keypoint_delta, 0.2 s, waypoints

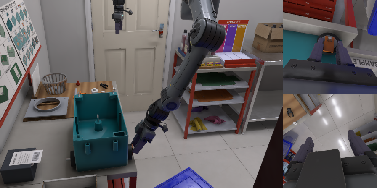R -145 452 1786, 0 100 0, 13 0 99, 94. L 0 734 848, -46 88 -9, 21 0 -98, 35. Base. Camera 795, 2 48 88, 100 -4 0

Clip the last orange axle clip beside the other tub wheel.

L512478507501498490496498507 B500500500
